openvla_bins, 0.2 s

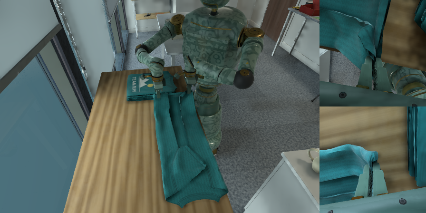R -8 -67 1107, 4 74 68, -12 -67 73, 4. L 181 -96 1127, 4 74 67, -11 -67 74, 5. Base. Camera 1617, -4 -74 -68

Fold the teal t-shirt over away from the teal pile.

128 127 127 128 128 128 0 128 127 126 128 128 128 16 128 128 128
